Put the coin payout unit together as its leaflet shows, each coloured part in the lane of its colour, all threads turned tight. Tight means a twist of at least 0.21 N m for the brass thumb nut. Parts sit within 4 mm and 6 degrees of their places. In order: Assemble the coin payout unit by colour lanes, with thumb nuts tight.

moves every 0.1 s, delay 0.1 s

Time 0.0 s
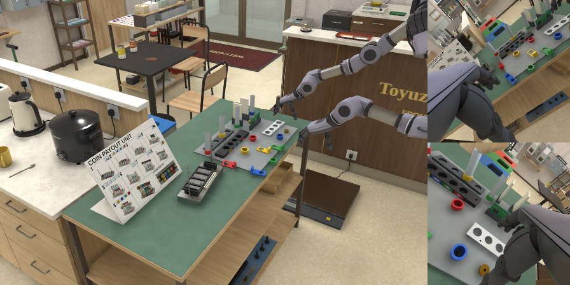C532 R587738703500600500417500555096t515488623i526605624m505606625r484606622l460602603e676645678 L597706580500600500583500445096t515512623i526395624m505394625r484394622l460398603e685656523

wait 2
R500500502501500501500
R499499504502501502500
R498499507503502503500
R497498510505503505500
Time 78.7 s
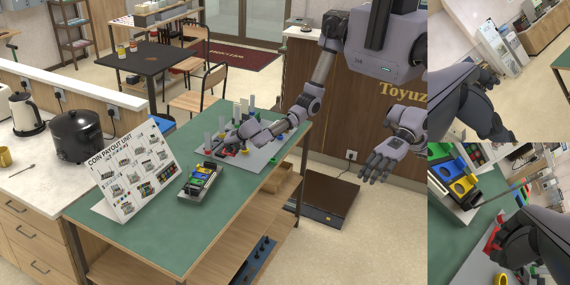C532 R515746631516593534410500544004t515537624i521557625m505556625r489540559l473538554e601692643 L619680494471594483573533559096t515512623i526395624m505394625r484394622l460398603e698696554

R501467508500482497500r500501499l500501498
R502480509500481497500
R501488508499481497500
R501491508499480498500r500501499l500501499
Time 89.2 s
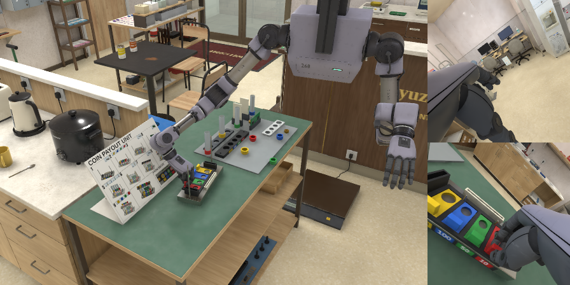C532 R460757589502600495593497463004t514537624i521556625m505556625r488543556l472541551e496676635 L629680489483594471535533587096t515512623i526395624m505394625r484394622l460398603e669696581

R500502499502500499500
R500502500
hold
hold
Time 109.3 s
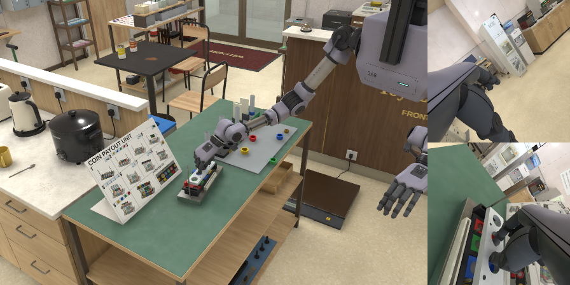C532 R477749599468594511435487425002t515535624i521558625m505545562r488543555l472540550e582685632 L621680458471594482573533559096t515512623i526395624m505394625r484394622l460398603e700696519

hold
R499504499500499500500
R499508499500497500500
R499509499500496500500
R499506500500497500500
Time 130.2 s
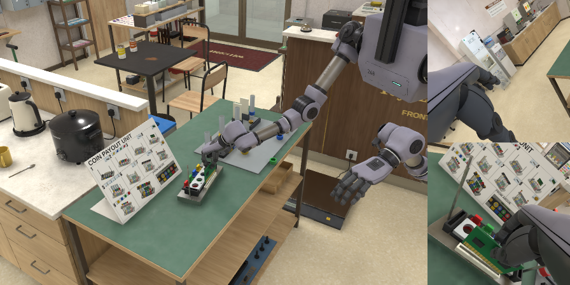C532 R487741594495600500405496531000t515541624i521555625m505553626r488543556l472541550e590680610 L594680470468594489584533542096t515512623i526395624m505394625r484394622l460398603e684696513

hold
R500501500
R500502500500499500500
R500503500500498500500
R500503500500498500500
R500504500500498500500
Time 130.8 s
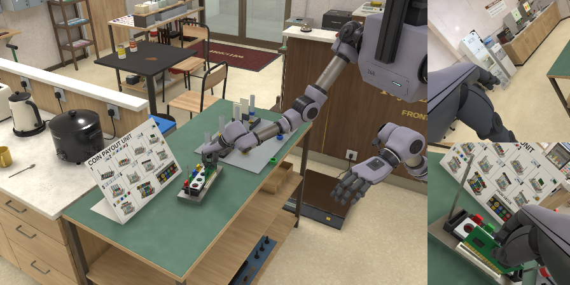C532 R487741594495600500405496531000t515541624i521555625m505553626r488543556l472541550e590681610 L594680470468594489584533542096t515512623i526395624m505394625r484394622l460398603e684696513

R499504500500498501500
R499503500
R500503500500499500500
R500503499
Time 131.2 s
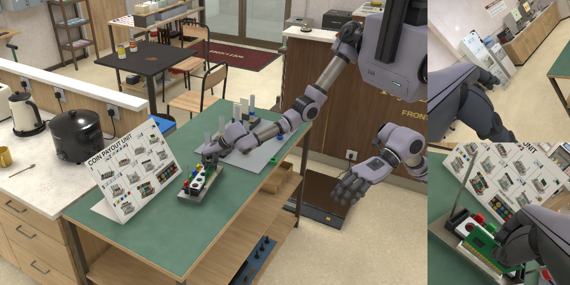C532 R487743594495600500404495528000t515541624i521555625m505553626r488543556l472541550e590681611 L594680470468594489584533542096t515512623i526395624m505394625r484394622l460398603e684696513

R500502500
R500502500
hold
R500501500
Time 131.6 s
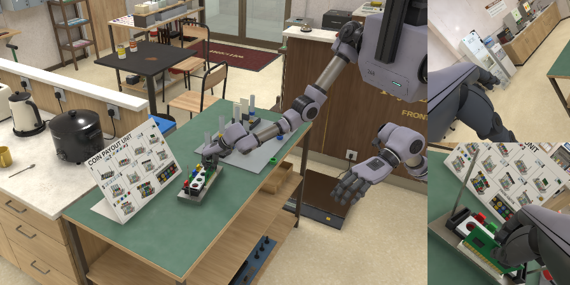C532 R487744594495600500404495527000t515541624i521555625m505553626r488543556l472541550e589680611 L594680470468594489584533542096t515512623i526395624m505394625r484394622l460398603e684696513

R500501500
R500501501
R500501501
R500501501
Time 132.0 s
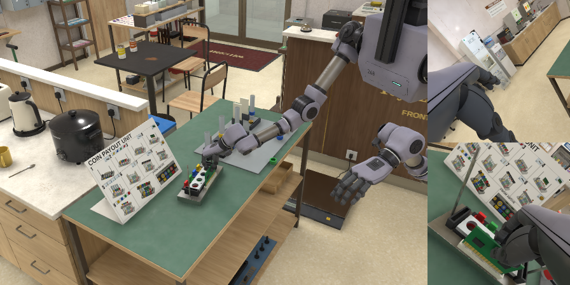C532 R487745594495600500404495527000t515541624i521555625m505553626r488543556l472541550e589680611 L594680470468594489584533542096t515512623i526395624m505394625r484394622l460398603e684696513

R501502500
R500503500
R500504499501500500500
R499504498502500499500
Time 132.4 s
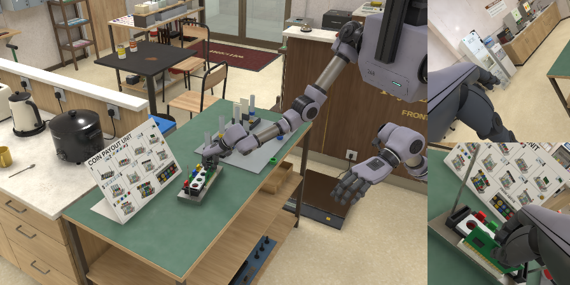C532 R487746595495600500404495527000t515541624i521555625m505553626r488543556l472541550e589680611 L594680470468594489584533542096t515512623i526395624m505394625r484394622l460398603e684696513

R499504498503500499500
R499504499
R500504499
R501505500
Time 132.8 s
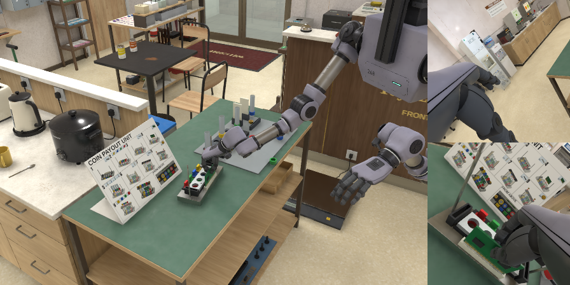C532 R487747594496600503404495527000t515541624i521555625m505553626r488543556l472541550e587679609 L594680470468594489584533542096t515512623i526395624m505394625r484394622l460398603e684696513

R500505500
R500504500
R500502500
hold
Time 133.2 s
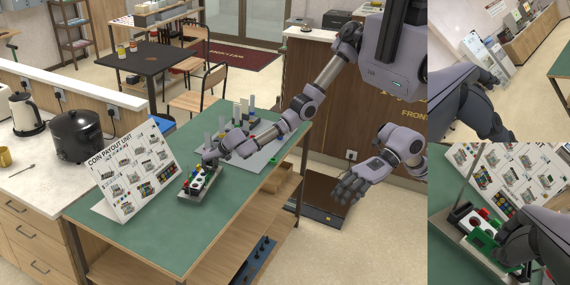C532 R487749594496600503404495527000t515541624i521555625m505553626r488543556l472541550e587678609 L594680470468594489584533542096t515512623i526395624m505394625r484394622l460398603e684696513

hold
Rt501515494i499491497m500492496
Rt500499500i500499500m500499500
Ri500501500m500501500
hold
Rt500501500i500501500m500501500
Rt500500499i500501500m500501500
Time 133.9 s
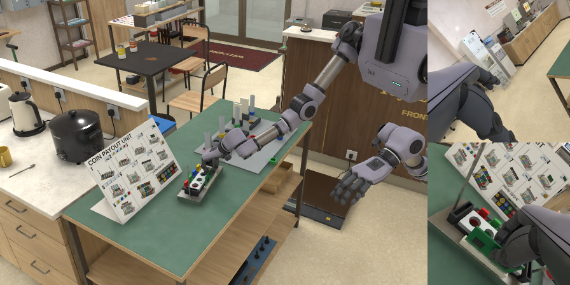C532 R487749594496600503404495527002t515539625i521556625m505554626r488543556l472541550e587678609 L594680470468594489584533542096t515512623i526395624m505394625r484394622l460398603e684696513

Rt500496499i500505499m500505499
Rt500491499i501510499m500511498r500498505l500499504
Rt500488500i501511500m500511499r500497506
Rt500489500i501511501m500511500r500498507l500499504
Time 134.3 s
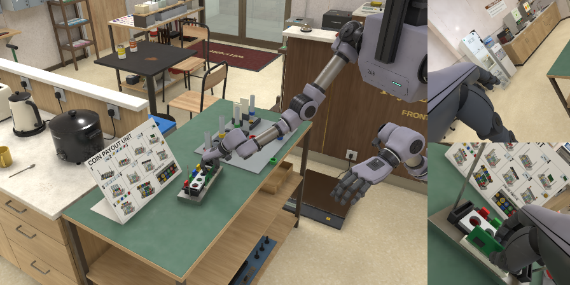C532 R487749594496600503404495527015t515533624i522564624m505562625r488541559l472540553e587678609 L594680470468594489584533542096t515512623i526395624m505394625r484394622l460398603e684696513

Rt500489501i501510501m500509501r500499505l500499504
Rt500490500i501511500m500510500r500500504l500499504
Ri501507500m500507500l500499503
Rt500496500i500502500l500499502
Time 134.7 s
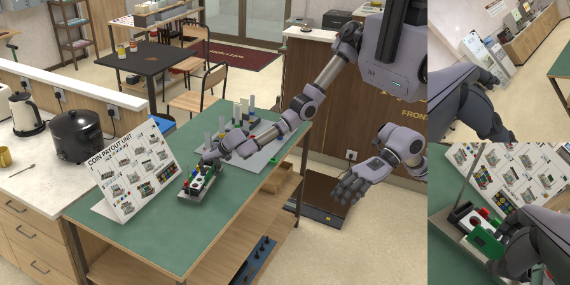C532 R487749594496600503404495527042t515519624i523577625m505575625r489540565l473539558e587678609 L594680470468594489584533542096t515512623i526395624m505394625r484394622l460398603e684696513

Ri500499500
hold
Ri500499500
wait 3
R500493500
R500480500
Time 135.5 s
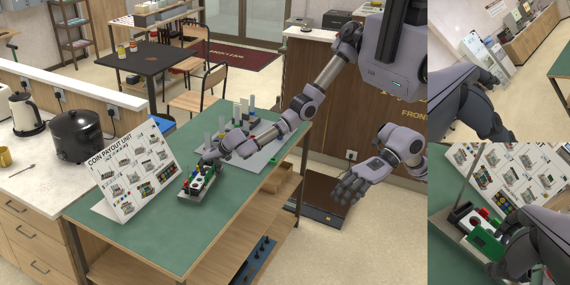C532 R487749594496600503404495527046t515517624i523577625m505577625r489540566l473538559e587678609 L594680470468594489584533542096t515512623i526395624m505394625r484394622l460398603e684696513

R500466500
R499455499
R499449501
R500445504500501499500
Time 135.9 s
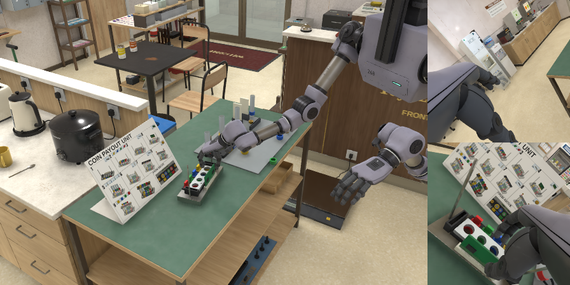C532 R487737594496600503404495527046t515517624i523577625m505577625r489540566l473538559e590681610 L594680470468594489584533542096t515512623i526395624m505394625r484394622l460398603e684696513

R501448513500503499500
R503452524500506499500
R505463536500508499500
R506476547500511499500
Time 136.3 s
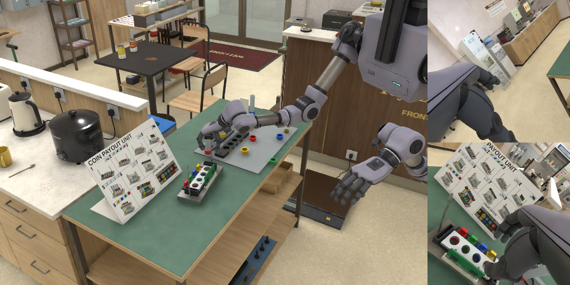C532 R487716599496600503405495531046t515517624i523577625m505577625r489540566l473538559e590681612 L594680470468594489584533542096t515512623i526395624m505394625r484394622l460398603e684696513

R507490554500512499500
R507499556500513499500
R508503556500513499500
R508505557500513499500
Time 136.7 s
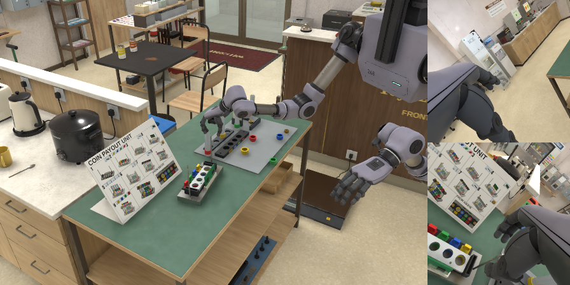C532 R490710619497600503411496546046t515517624i523577625m505577625r489540566l473538559e590684625 L594680470468594489584533542096t515512623i526395624m505394625r484394622l460398603e684696512

R508505556500513500500
R507505555499512500500
R508505556499513499500
R508504556500513499500
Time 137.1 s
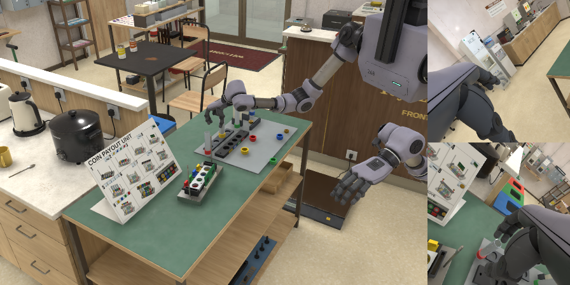C532 R494712642498600502421497561046t515517624i523577625m505577625r489540566l473538559e592685643 L594680470468594489584533542096t515512623i526395624m505394625r484394622l460398603e684696512

R508505555500513499500
R508505556500513500500
R508505556500513500500
R508504555499512500500
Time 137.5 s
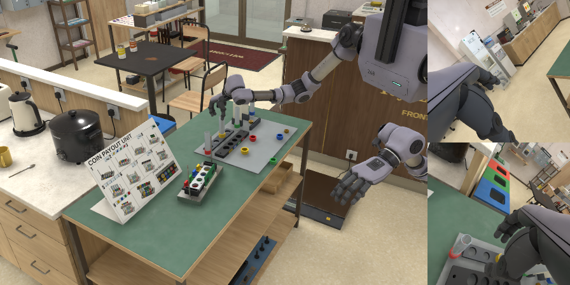C532 R497714665499600501434499575046t515517624i523577625m505577625r489540566l473538559e594681660 L594680470468594489584533542096t515512623i526395624m505394625r484394622l460398603e684696512

R508504555499512499500
R508504556500512499500
R507507549500511500500
R506511537500509500500
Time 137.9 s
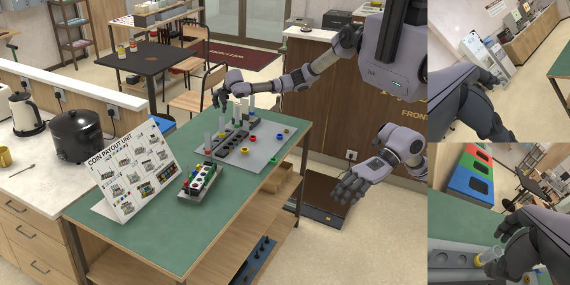C532 R501716688500600500448500585046t515517624i523577625m505577625r489540566l473538559e596674676 L594680470468594489584533542096t515512623i526395624m505394625r484394622l460398603e684696512

R504513524500506500500
R502513511
R500510503
hold
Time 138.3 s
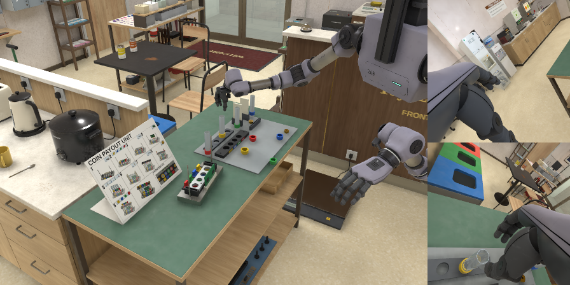C532 R502721699500600500456500590046t515517624i523577625m505577625r489540566l473538559e597672680 L594680470468594489584533542096t515512623i526395624m505394625r484394622l460398603e684696513

hold
hold
hold
R500508500
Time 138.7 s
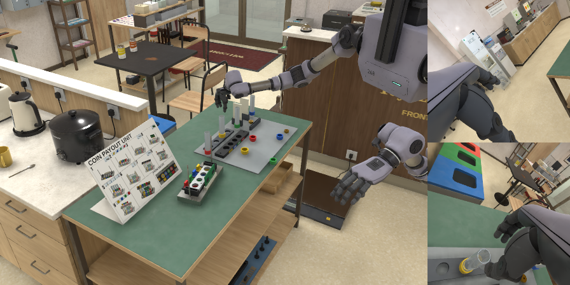C532 R502722699500600500456500590046t515517624i523577625m505577625r489540566l473538559e597672679 L594680470468594489584533542096t515512623i526395624m505394625r484394622l460398603e684696513

R500517500
R500525499
R500525500
R500524500
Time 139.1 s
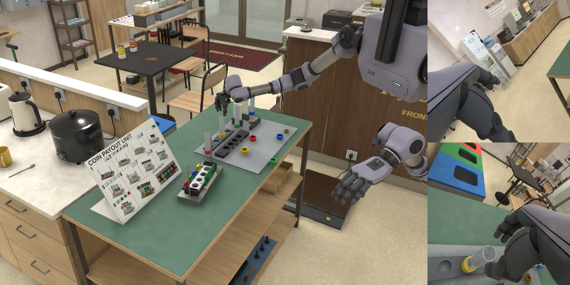C532 R502729699500600500456500590046t515517624i523577625m505577625r489540566l473538559e596674676 L594680470468594489584533542096t515512623i526395624m505394625r484394622l460398603e684696513

R500519500
R500513500
R500508500
hold
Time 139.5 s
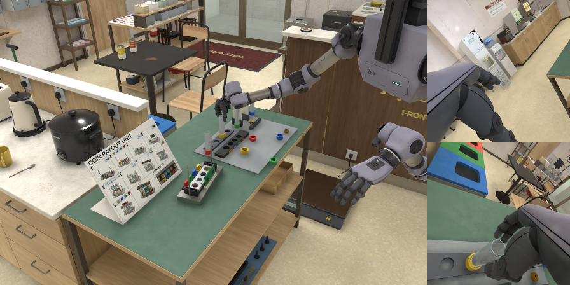C532 R502736699500600500456500590046t515517624i523577625m505577625r489540566l473538559e595677672 L594680470468594489584533542096t515512623i526395624m505394625r484394622l460398603e684696513

hold
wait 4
R500500501
hold
hold
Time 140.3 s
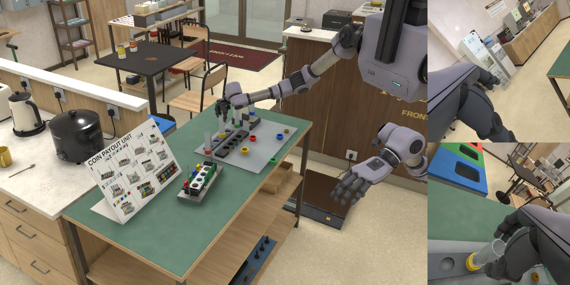C532 R502737699500600500456500590046t515517624i523577625m505577625r489540566l473538559e595677671 L594680470468594489584533542096t515512623i526395624m505394625r484394622l460398603e684696513

hold
Rt500504500i500497500m500497500
Rt500507500i499493500m500493500
Rt500510500i499490500m500490500
Rt500511500i499490500m500489500
Rt500501500i500499500m500499500
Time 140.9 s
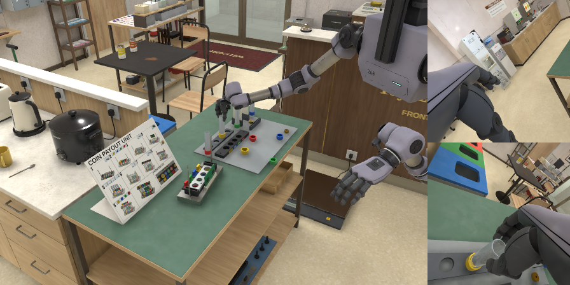C532 R502737699500600500456500590029t515525624i522569625m505569625r489540566l473538559e595677671 L594680470468594489584533542096t515512623i526395624m505394625r484394622l460398603e684696513

Rt501509497i500496498m500497498r500500499l500500499
Rt502519494i499492497m500493496r500500497l500500497
Rt502524492i499488497m500489496
R500493500i499488497r500500497l500500498
